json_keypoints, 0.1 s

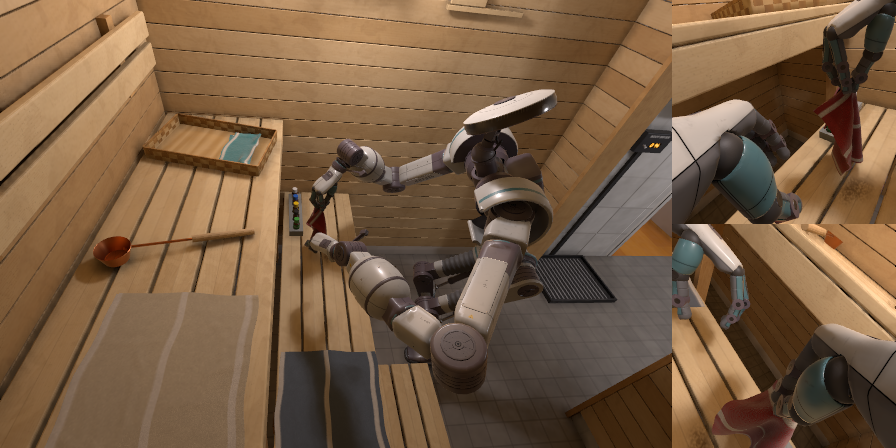R 672 -58 297, 4 2 -100, 75 67 5, 0, tips 21 49 154, 30 60 154, 6 63 156. L 626 147 249, -5 -41 -91, -93 36 -11, 50, tips 21 -23 153, 30 -93 155, 6 -94 154. Base. Camera 593 1005 1230, 1 -72 -69, -99 -11 11
{"right": {"points": [666.6, -60.7, 416.7, 664.2, -64.4, 296.4, 679.2, -51.1, 297.4], "thumb": [20.5, 48.5, 154.3], "index": [30.4, 60.1, 154.1], "middle": [5.7, 63.0, 155.7]}, "left": {"points": [632.4, 195.9, 357.9, 593.4, 159.2, 245.0, 658.3, 133.8, 252.6], "thumb": [21.3, -22.8, 153.4], "index": [30.2, -93.1, 154.8], "middle": [5.8, -93.5, 154.3]}, "base": [0.0, 0.0, 0.000]}

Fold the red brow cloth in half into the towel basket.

{"right": {"points": [663.3, -64.7, 416.8, 660.2, -68.7, 296.5, 673.5, -53.8, 297.3], "thumb": [21.9, 61.5, 150.4], "index": [29.6, 54.3, 152.3], "middle": [6.4, 57.5, 153.0]}, "left": {"points": [645.6, 181.3, 365.2, 602.7, 138.4, 255.9, 668.2, 114.0, 262.3], "thumb": [21.0, -22.4, 153.5], "index": [30.2, -93.4, 155.1], "middle": [5.8, -93.2, 154.8]}, "base": [0.1, 0.1, 0.000]}
